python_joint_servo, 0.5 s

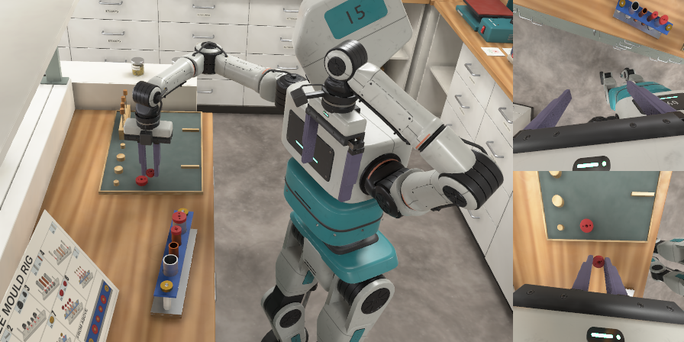R joints 89 69 -87 105 -90 93 -23, 432 -364 116, 0 -1 -100, -86 51 0, 26. L joints 161 47 -104 105 -32 114 -115, 252 215 454, 0 0 -100, 0 -100 0, 128. Torso joints 399. Base. Camera 870 970 1169, -41 -69 -60, -88 47 7
right.servo_j([1.556, 1.204, -1.517, 1.838, -1.569, 1.616, -0.405])
right.gripper.move(0.026)
left.servo_j([2.813, 0.813, -1.822, 1.825, -0.556, 1.984, -2.012])
left.gripper.move(0.128)
torso.move(0.399)
base.move(0.000, 0.000, 0.000)

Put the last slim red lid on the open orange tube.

right.servo_j([1.622, 0.887, -1.506, 1.817, -1.512, 1.666, -0.105])
right.gripper.move(0.000)
left.servo_j([2.814, 0.811, -1.821, 1.820, -0.555, 1.988, -2.013])
torso.move(0.397)
